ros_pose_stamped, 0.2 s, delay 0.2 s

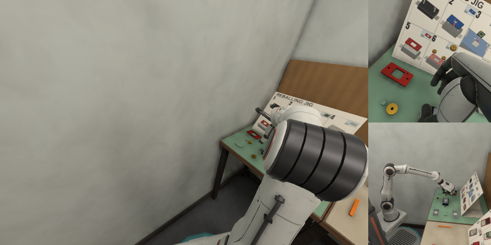R 522 -457 61, 20 6 -98, 31 -95 0, 29, tips 23 31 155, 23 102 158, 9 62 105, -14 57 94, -31 56 84. Base. Camera 28 140 589, 82 -14 -56, -17 -99 0
pose: {position: {x: 0.5225, y: -0.4572, z: 0.0606}, orientation: {x: -0.982, y: -0.157, z: -0.103, w: 0.014}}
gripper: {position: 0.0294}
thumb: {thumb_x: 0.0227, thumb_y: 0.0310, thumb_z: 0.1553}
index: {index_x: 0.0230, index_y: 0.1016, index_z: 0.1577}
middle: {middle_x: 0.0089, middle_y: 0.0619, middle_z: 0.1050}
ring: {ring_x: -0.0140, ring_y: 0.0570, ring_z: 0.0937}
little: {little_x: -0.0305, little_y: 0.0556, little_z: 0.0844}
base: {forward: 0.0000, left: 0.0000, turn_left: 0.000}

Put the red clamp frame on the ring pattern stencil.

pose: {position: {x: 0.6159, y: -0.4584, z: 0.0498}, orientation: {x: -0.983, y: -0.121, z: -0.136, w: 0.011}}
gripper: {position: 0.0297}
thumb: {thumb_x: 0.0223, thumb_y: 0.0310, thumb_z: 0.1559}
index: {index_x: 0.0227, index_y: 0.1017, index_z: 0.1577}
middle: {middle_x: 0.0090, middle_y: 0.0620, middle_z: 0.1046}
ring: {ring_x: -0.0140, ring_y: 0.0571, ring_z: 0.0939}
little: {little_x: -0.0303, little_y: 0.0556, little_z: 0.0843}
base: {forward: 0.0000, left: 0.0001, turn_left: 0.000}
